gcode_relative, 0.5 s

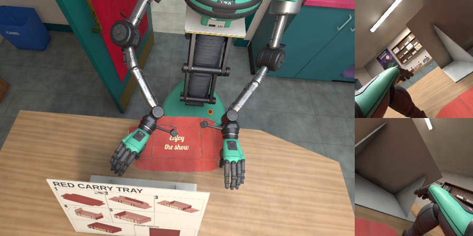R 669 -301 60, 67 -36 -65, 60 -26 76, 96, tips 17 -18 121, 21 106 124, 4 106 125, -13 107 122, -28 104 102. L 676 66 57, 72 4 -69, -69 -1 -72, 96, tips 17 16 122, 21 -106 124, 4 -106 125, -13 -107 122, -28 -104 102. Base. Camera 777 -134 765, -41 0 -91, -8 100 4

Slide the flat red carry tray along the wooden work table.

T1 G91 G1 X0.0 Y-0.3 Z-0.1
T1 M100 (thumb) -1.8 5.5 1.9
T2 G91 G1 X0.0 Y-0.3 Z0.0
T2 M100 (thumb) -0.9 -2.7 0.7
M100 (base) 0.0 -0.2 0.0
